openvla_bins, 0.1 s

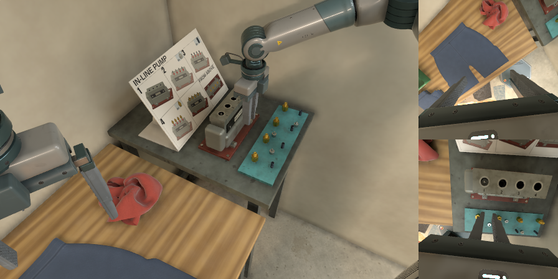R 130 -71 886, 5 68 73, 56 -62 54, 22. L -208 131 385, 5 69 72, 87 -39 31, 128. Base. Camera 752, -5 -69 -72

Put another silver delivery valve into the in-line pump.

141 139 133 128 127 126 44 128 128 128 128 128 128 255 128 128 128
